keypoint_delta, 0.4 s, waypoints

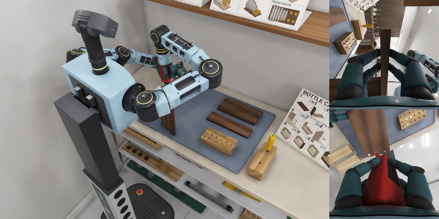R -62 861 1097, 3 100 -5, 47 -6 -88, 15, tips 22 -14 128, 19 17 129, -19 16 129, -19 -18 129. L 34 1011 1266, 64 -6 -77, -3 -100 6, 8, tips 18 13 130, 19 -12 130, -19 -12 130, -19 12 130. Base. Camera 1291, -6 71 71, 100 8 0

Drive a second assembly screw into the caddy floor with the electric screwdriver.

R501510500504500488493502516t497528484i500456467m500457466r500544466 L503499499495509496495492497t501469482i500544461m500545461r500455455 B500500500
